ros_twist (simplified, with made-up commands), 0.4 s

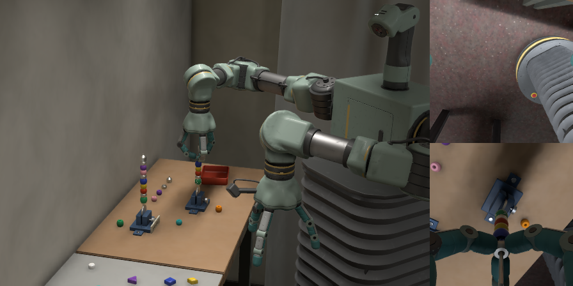R 338 -431 150, 0 0 -100, -71 70 0, 10, tips 0 -13 131, 12 6 132, -12 6 131. L 495 170 202, 0 0 -100, 0 -100 0, 142, tips 0 82 147, 71 -41 147, -71 -41 147. Base. Camera 1225 1135 844, -49 -81 -34, -86 51 2

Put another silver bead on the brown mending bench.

right_twist: {linear: {x: 0.004, y: -0.006, z: 0.136}, angular: {x: 0.00, y: 0.00, z: 0.00}}
right_gripper: {position: 0.000}
right_thumb: {thumb_x: 0.000, thumb_y: 0.000, thumb_z: 0.000}
right_index: {index_x: 0.000, index_y: 0.000, index_z: 0.000}
right_middle: {middle_x: 0.000, middle_y: 0.000, middle_z: 0.000}
left_twist: {linear: {x: 0.000, y: 0.000, z: 0.000}, angular: {x: 0.00, y: 0.00, z: 0.00}}
left_gripper: {position: 0.142}
left_thumb: {thumb_x: 0.000, thumb_y: 0.000, thumb_z: 0.000}
left_index: {index_x: 0.000, index_y: 0.000, index_z: 0.000}
left_middle: {middle_x: 0.000, middle_y: 0.000, middle_z: 0.000}
cmd_vel: {linear: {x: 0.000, y: 0.000}, angular: {z: 0.000}}
